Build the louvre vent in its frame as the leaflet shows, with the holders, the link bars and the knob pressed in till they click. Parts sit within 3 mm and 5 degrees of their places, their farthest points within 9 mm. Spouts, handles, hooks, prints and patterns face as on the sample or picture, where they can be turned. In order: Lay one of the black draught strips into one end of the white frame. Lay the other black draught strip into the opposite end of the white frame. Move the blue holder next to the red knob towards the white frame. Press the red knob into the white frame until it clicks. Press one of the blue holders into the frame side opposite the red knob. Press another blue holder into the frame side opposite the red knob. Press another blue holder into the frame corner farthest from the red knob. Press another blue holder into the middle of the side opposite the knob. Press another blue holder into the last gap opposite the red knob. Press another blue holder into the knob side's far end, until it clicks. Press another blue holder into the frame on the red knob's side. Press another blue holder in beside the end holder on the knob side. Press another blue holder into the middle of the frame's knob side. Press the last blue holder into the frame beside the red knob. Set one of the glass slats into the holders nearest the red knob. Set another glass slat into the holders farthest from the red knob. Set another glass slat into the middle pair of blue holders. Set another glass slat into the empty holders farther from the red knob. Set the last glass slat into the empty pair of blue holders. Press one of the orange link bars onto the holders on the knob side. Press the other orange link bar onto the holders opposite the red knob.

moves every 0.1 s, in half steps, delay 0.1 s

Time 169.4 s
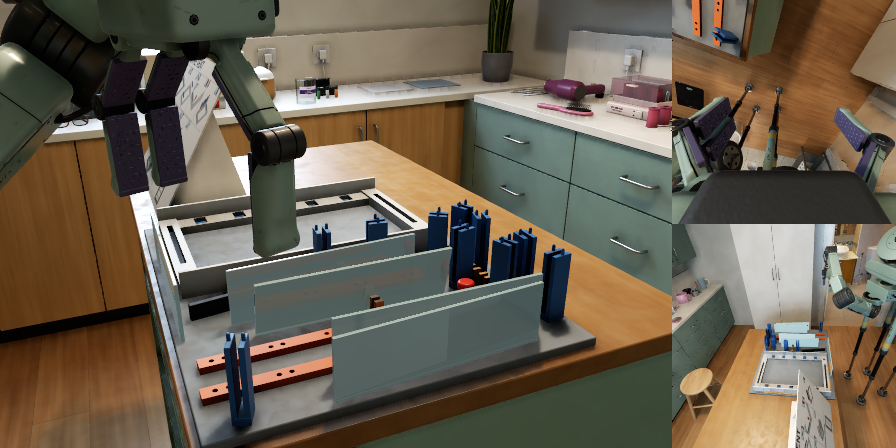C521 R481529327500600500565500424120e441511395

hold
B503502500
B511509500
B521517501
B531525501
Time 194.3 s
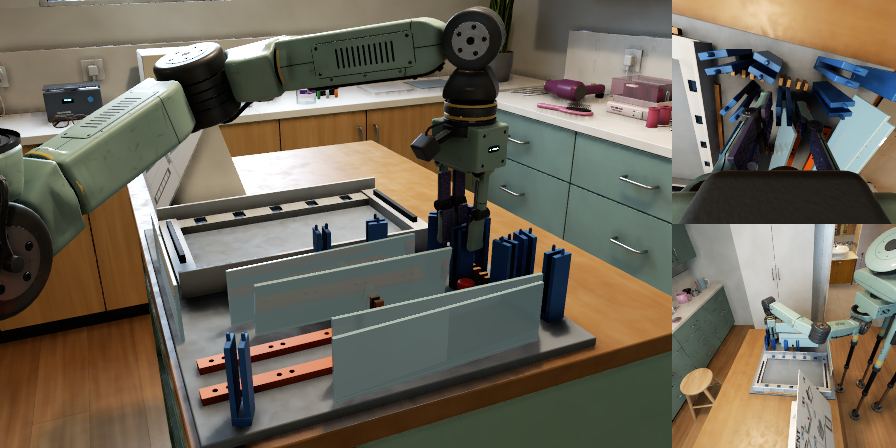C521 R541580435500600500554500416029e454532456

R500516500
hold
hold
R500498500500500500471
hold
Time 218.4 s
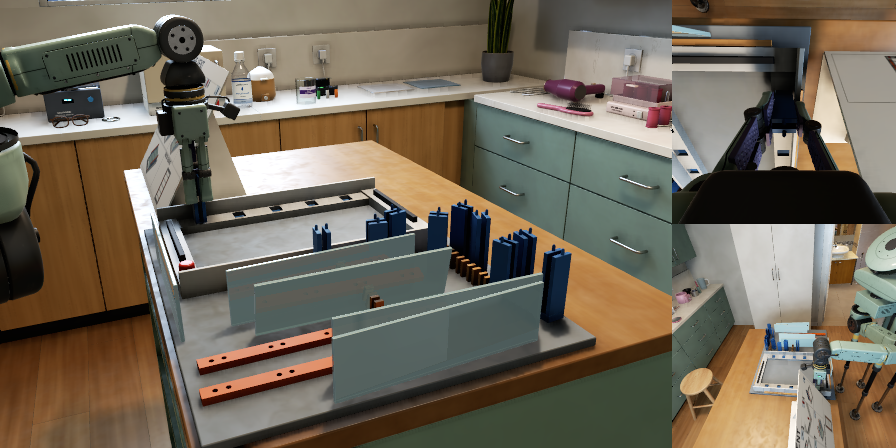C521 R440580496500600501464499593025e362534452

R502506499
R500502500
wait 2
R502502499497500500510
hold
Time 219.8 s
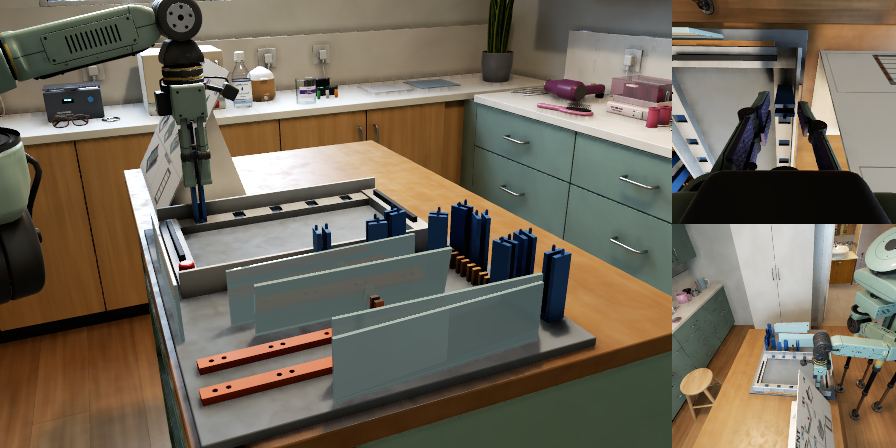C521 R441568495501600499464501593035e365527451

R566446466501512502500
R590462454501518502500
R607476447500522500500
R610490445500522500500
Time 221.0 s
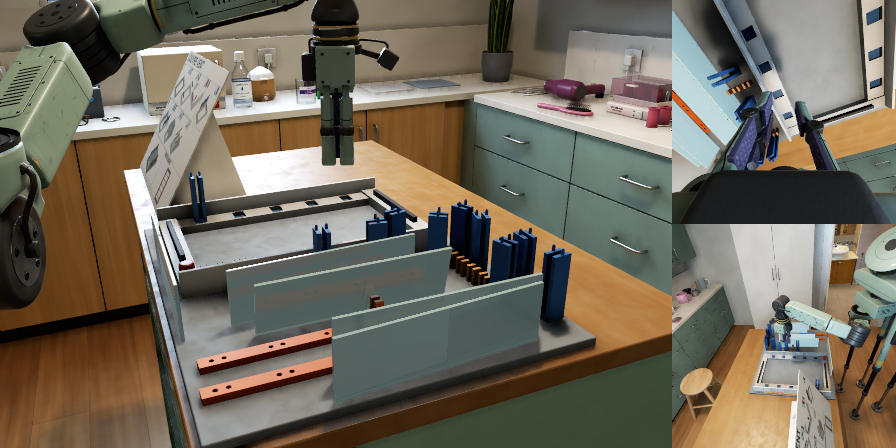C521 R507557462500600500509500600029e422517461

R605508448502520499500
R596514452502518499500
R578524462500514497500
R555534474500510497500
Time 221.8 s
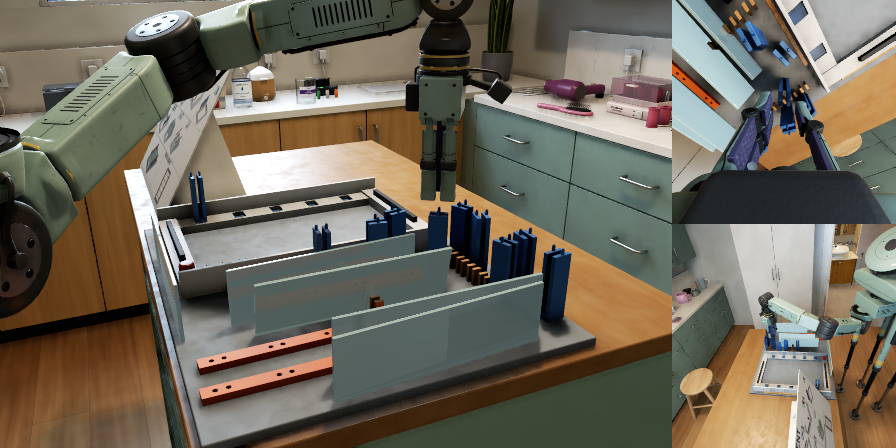C521 R535566448500600500527500596029e446523456

hold
R500500500
hold
R500510500
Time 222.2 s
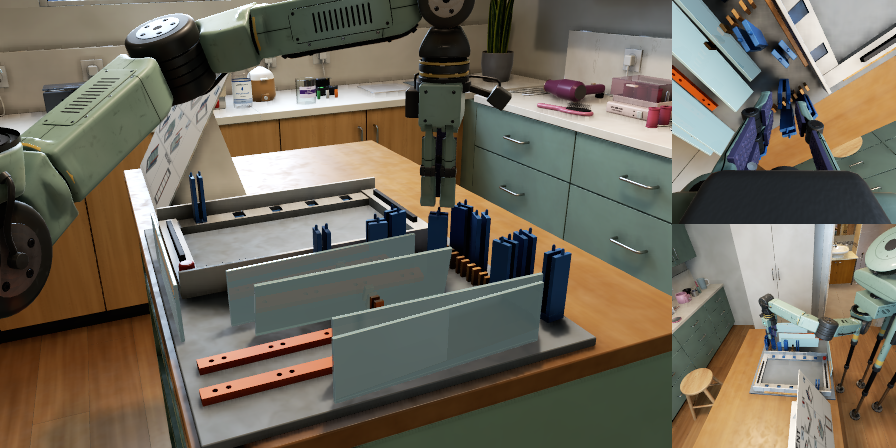C521 R535567448500600500527500596029e446523456

R498528501500502500500
R498546501
R500558500
R500554500
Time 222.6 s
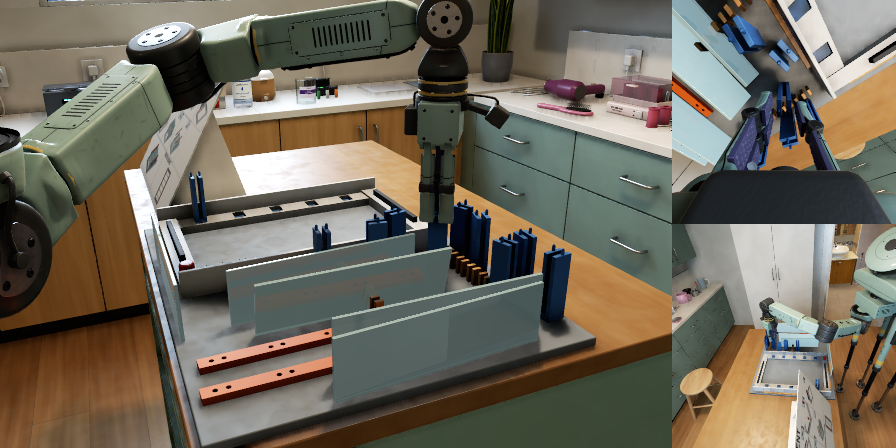C521 R535574448500600500528500596029e446525458

R500540500
R500522500500500500471
R500510500
hold
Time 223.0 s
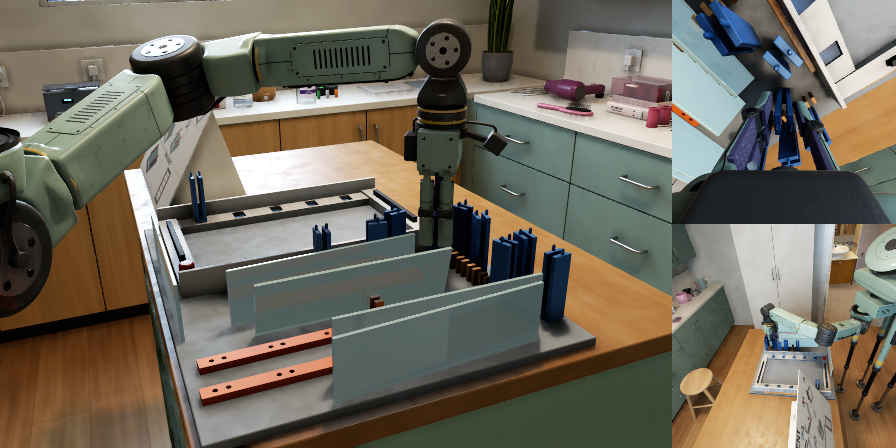C521 R535582448500600500528500596025e445529460

hold
hold
hold
hold
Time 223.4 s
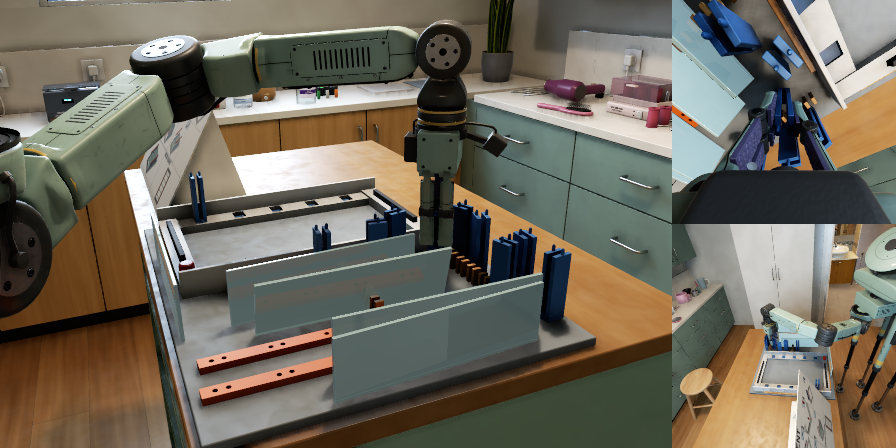C521 R535582448500600500528500596018e445529460

hold
R500488500
R500468500
R497440502500502500500
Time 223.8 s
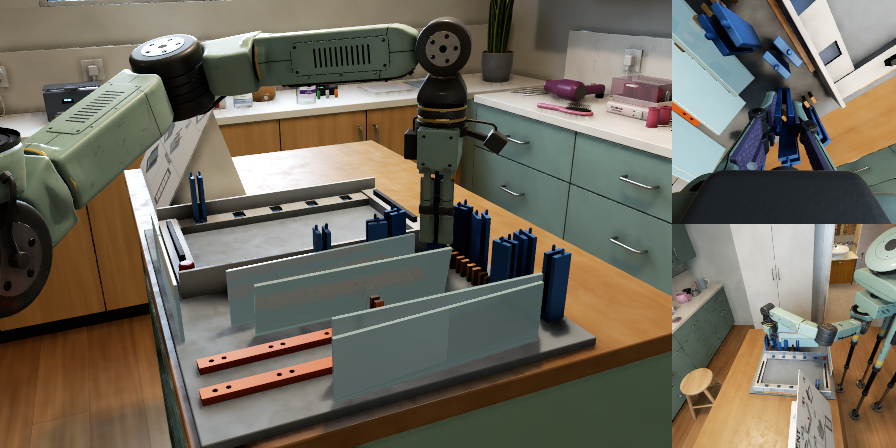C521 R535579448500600500528500596018e445528459

R494414509500504500500
R483404524500510500500
R466406546500518500500
R451428569500528500500
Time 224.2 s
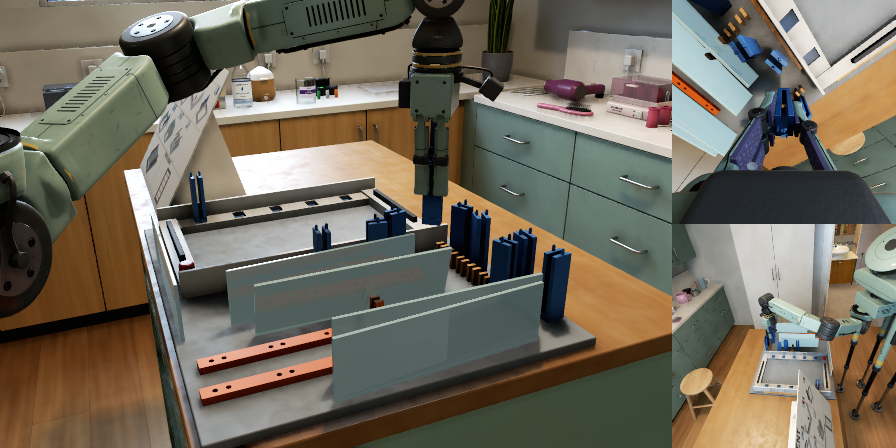C521 R530559453500600500536500593018e443520457

R438454590500534500500
R429474604500540500500
R424490607501542502500
R424500607501544502500
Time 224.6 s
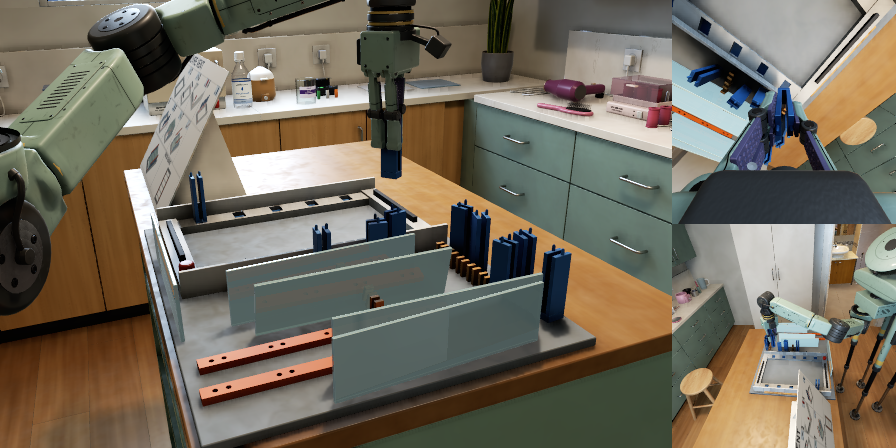C521 R516552474500600500561500580018e431520461

R425502609501544502500
R427504605500542500500
R427508605502542499500
R428520602503540500500
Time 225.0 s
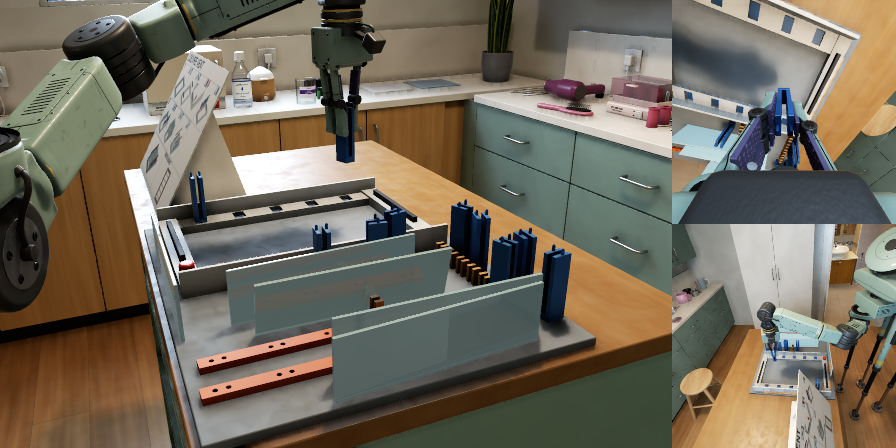C521 R499553498501600499583500556018e422524464

R436538589503536500500
R454554567501528502500
R473564541501518502500
R488560521500510500500
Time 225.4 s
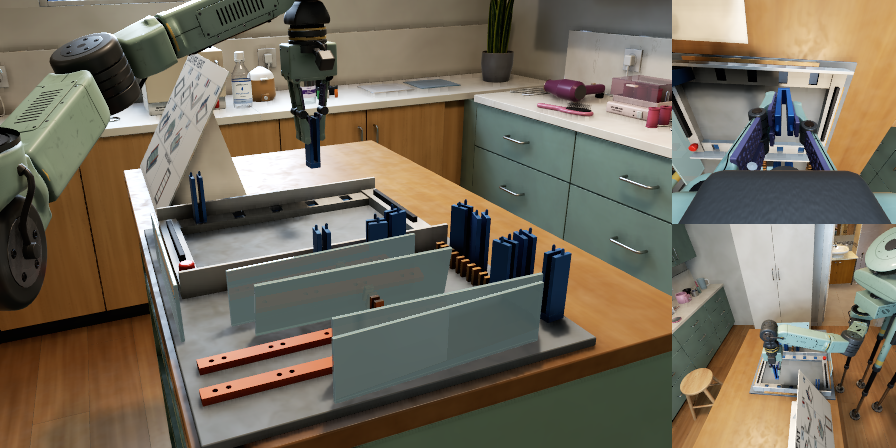C521 R488564513500600499593500537018e416530466

R496544508502504499500
R500526500
R500512497
hold
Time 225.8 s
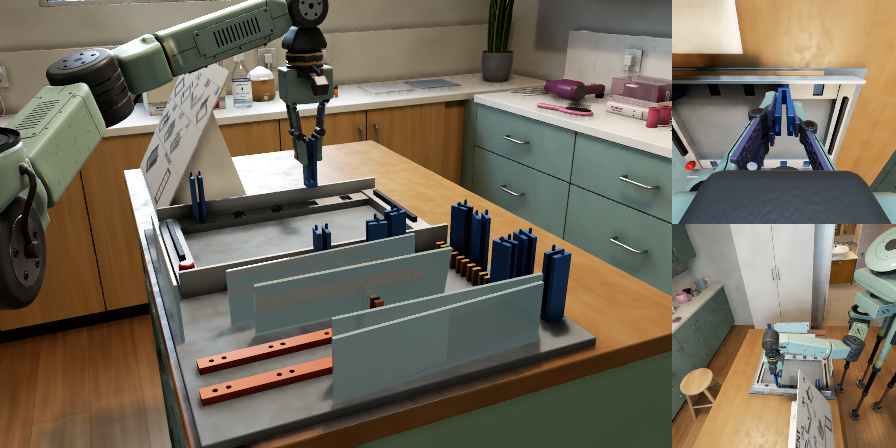C521 R488571514500600500593500536018e414534467

hold
hold
R500508500
R500518500
R498526501499502498500
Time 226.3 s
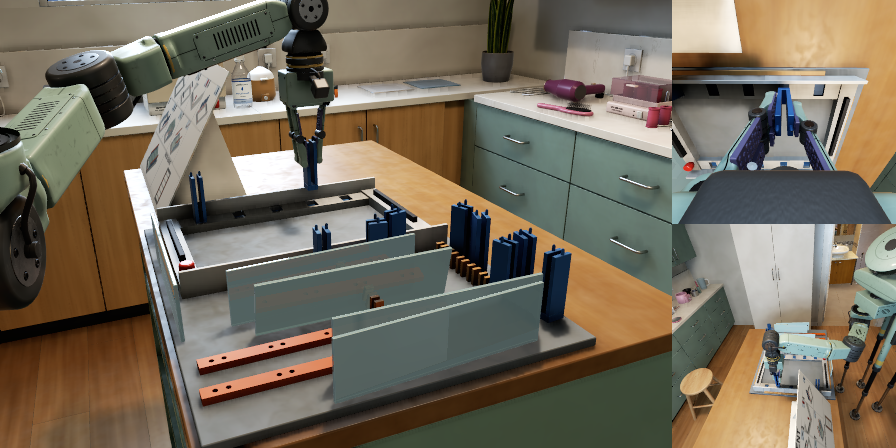C521 R488573514500600500593500536018e413535468

R500524500
R500522500500500500500
R500518500
R500516500
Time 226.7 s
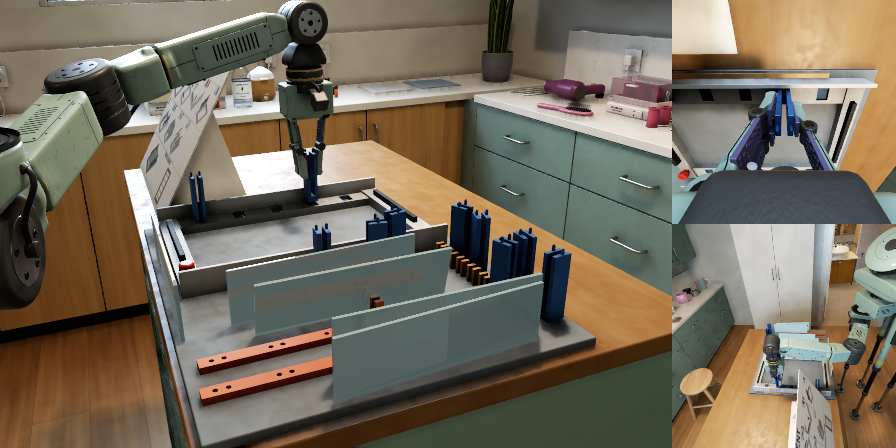C521 R488578514501600500594499535018e412537468

R500514500
R500514500
R500516500
R500520500
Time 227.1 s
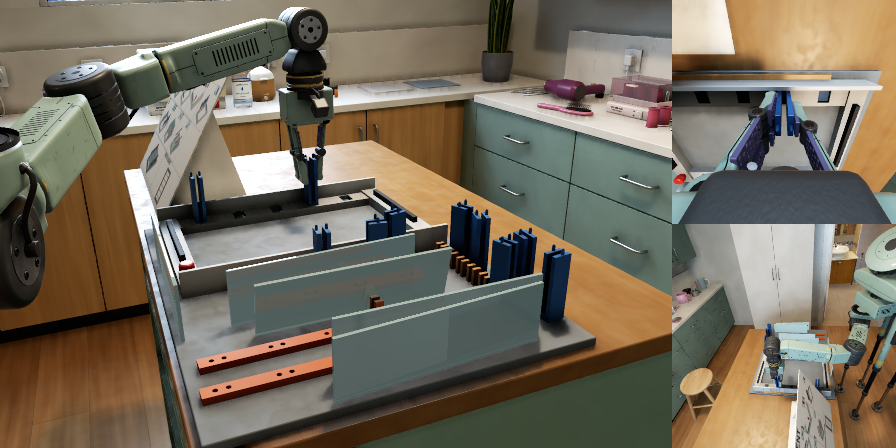C521 R488580514501600500594499535018e412538469

R500526500
R500528500
R500528500
hold
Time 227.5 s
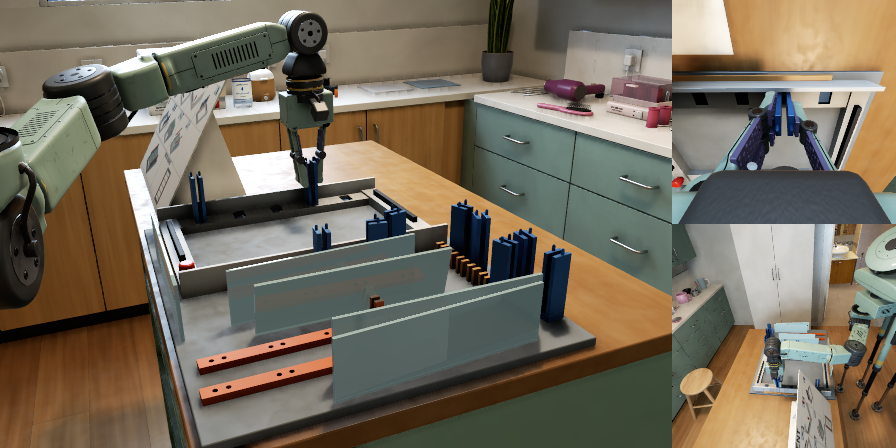C521 R488581514501600501594499535018e411539469

R500526500
R500518500
R500510500
R500506500
R500502500
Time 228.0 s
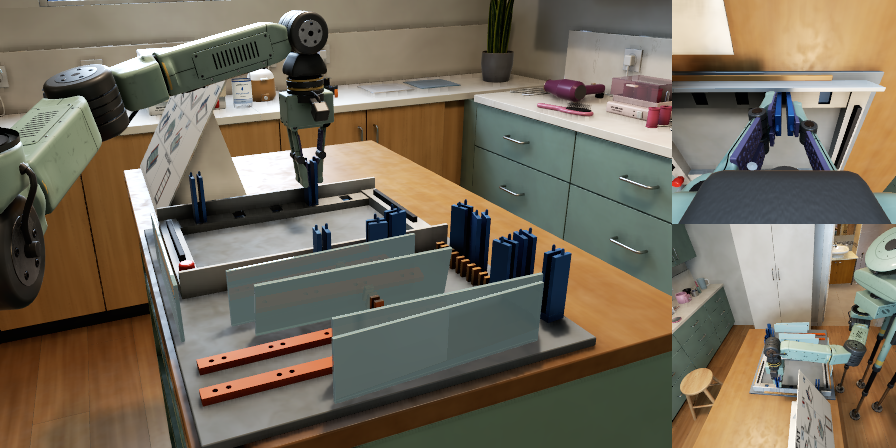C521 R488581514501600500594499535018e411539469

R500500500
hold
hold
R500500500500500500510
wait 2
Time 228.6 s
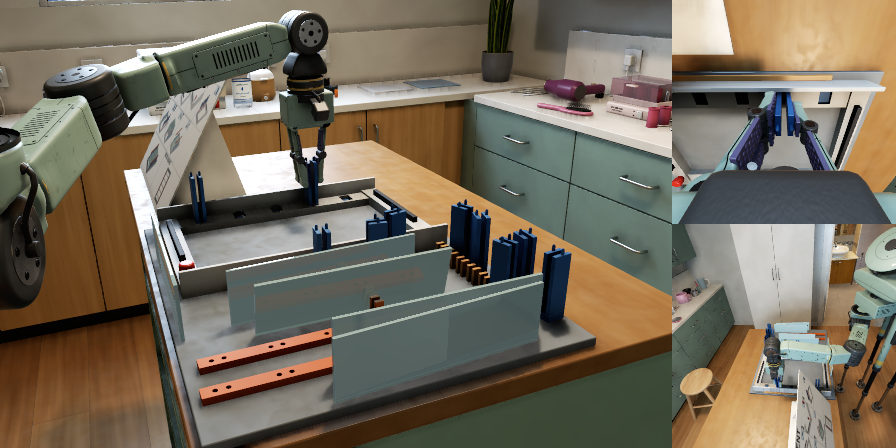C521 R488581514501600501594499535022e411539469

hold
R500490500
R500468500
R502444499
